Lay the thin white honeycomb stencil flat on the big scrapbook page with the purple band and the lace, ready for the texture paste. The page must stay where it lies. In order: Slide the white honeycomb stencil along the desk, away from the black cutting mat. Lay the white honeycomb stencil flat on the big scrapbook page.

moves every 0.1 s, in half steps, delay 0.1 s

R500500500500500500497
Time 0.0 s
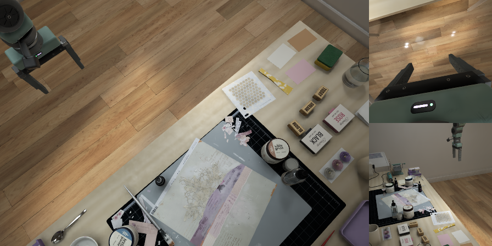C570 R410652340500600500424500435110e437550379

R509500496500502502500
R522500491504506507491
R543502484507510513500
R563506479511514520493
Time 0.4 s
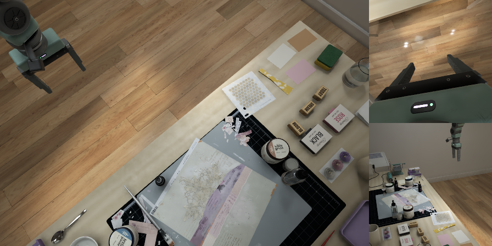C570 R412652339498600501423499436101e440550378

R579510479510518526500
R590512481505522530493
R595512484499524529500
R598512489494526528493
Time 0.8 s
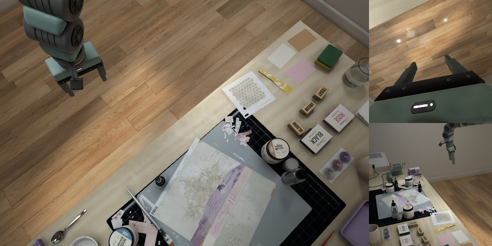C570 R428653334482598508416489446087e461559375

R602510489488528527500
R608514495485528522492
R610512495479528517500e589552537
R611514501478530511493
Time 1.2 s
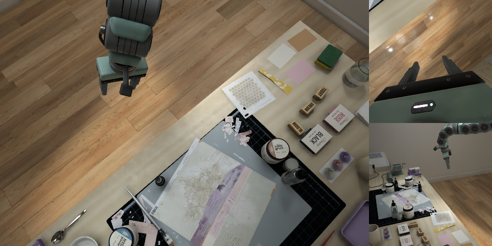C570 R450656332465593506411469465072e484570379

R613516502475530506500
R612516503473530500492
R608516506476530493500
R607518510477530489493
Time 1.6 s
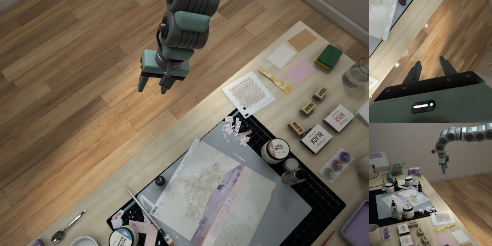C570 R476659333461592497408461495057e499579388

R605516510478528485500
R602516513477528481493
R595512513479528478500
R592512518480526478494
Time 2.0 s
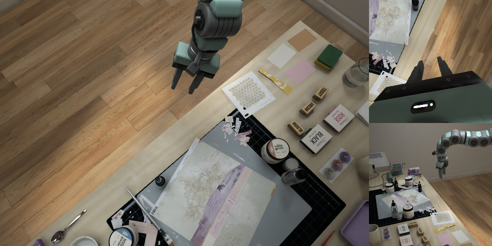C570 R496662335469594490406471517043e505586395

R590510518482524475500
R587510521483524473497
R581504520483524473500
R578502527483524471500
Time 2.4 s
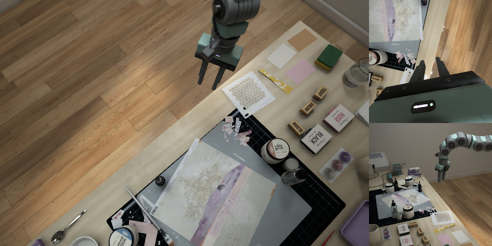C570 R517664339484597480409493540034e505593402

R572498526483524471500
R568498529485522471500
R564494528487522470500
R561490531486522468500
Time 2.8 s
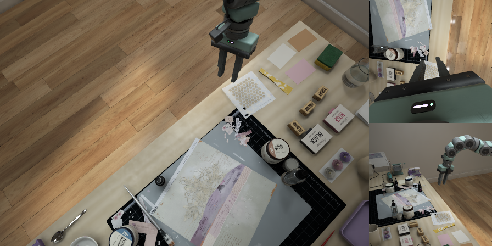C570 R531664345498596472416514553034e504601412

R555490532486522468500
R552486531486520468500
R552486529486518468500
R550484529486518468500
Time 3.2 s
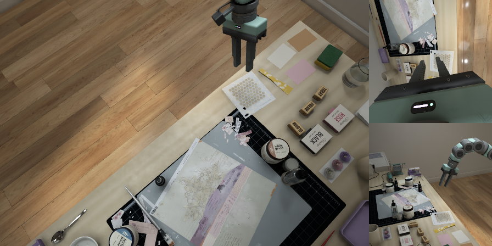C570 R543661352514591462432537563034e503608424

R547488532488518468500
R546486530486514468500
R541488527488510474500
R533494525490506482500
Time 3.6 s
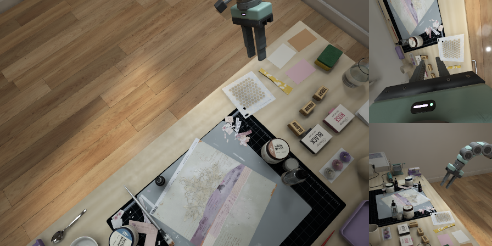C570 R554658359530581450453558566034e503614438

R523494511493502487500
R510500506
hold
R500500502500500500500
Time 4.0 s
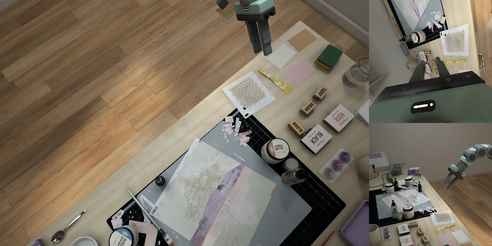C570 R558657361535577446459564564034e503617445

R500500500
hold
R500506500
R500514500e500514500
R500526500e500528500
R500538502e500540500
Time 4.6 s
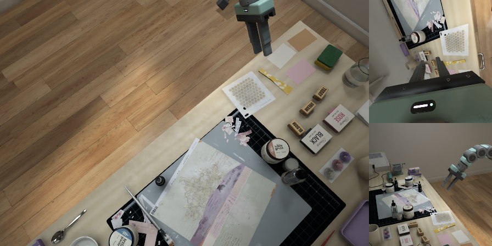C570 R558658361535577446459564564034e503618445

R500546500e500544502
R500554500e499548502
R500552500e499548502
R500546500e500546502
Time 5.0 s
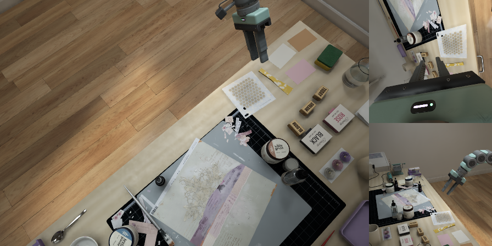C570 R558668361535577446459564564034e503627445

R500544500e500544500
R500542500e500542500
R500542500e500542500
R500540500e500542500
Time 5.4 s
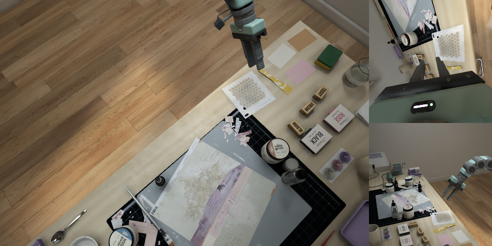C570 R558676361535577446459564564034e503636445

R498544500e498544500
R500542500e500544500
R500544500e500544500
R500542500e500542500
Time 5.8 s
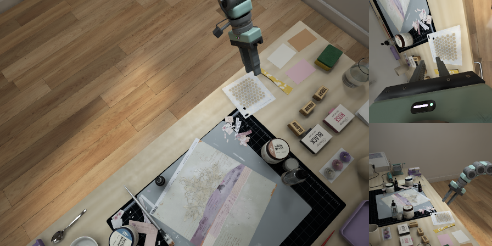C570 R558687361535577446459564564034e503646445

R500542502e500542500
R500536500e500540500
R500526500e501534498
hold
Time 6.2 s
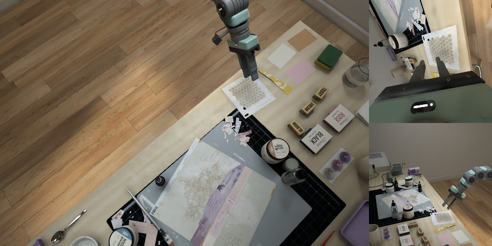C570 R558695361535577446459564564034e503655445

hold
hold
hold
hold
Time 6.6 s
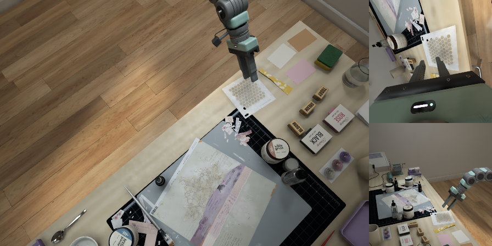C570 R558696361535577446459564564034e503657445

R502514491
R506530482
R508542473
R509548469
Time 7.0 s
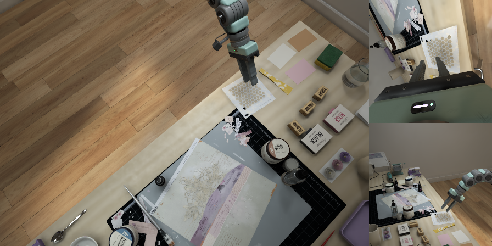C570 R559699359535577446459564564034e504657444

R507546476
R503540487
R501530498
R500520500
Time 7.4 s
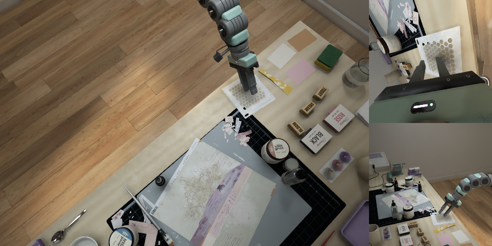C570 R560710355535577446459564565034e505659441

R495510505
R489506513
R481506523
R474506529
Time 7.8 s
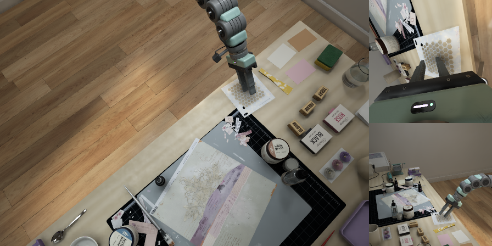C570 R559711356535576446459565564033e504660442

R470506532
R469508534
R471508535
R471508533
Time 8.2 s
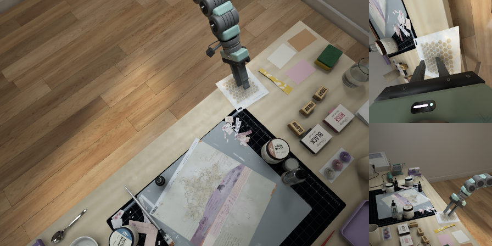C570 R554711361535576446459565564033e499663448

R476508528
R482508521
R489506513
hold
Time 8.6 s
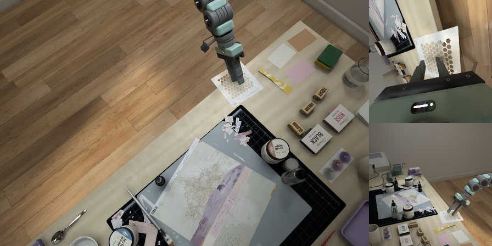C570 R550711367535576446459565564033e495664454

hold
hold
R497490505496500499500e487504505
R494478508490500494500e480506519
R489478515485500489500e471512542
